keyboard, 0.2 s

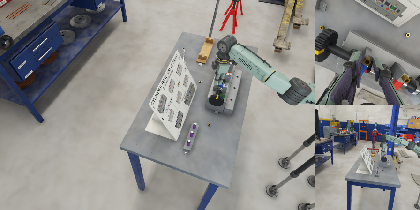R 311 925 865, 0 100 -1, -11 1 99, 21. Base. Camera 1107, -2 80 60, 100 3 0

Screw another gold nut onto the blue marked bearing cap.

> w1 q24
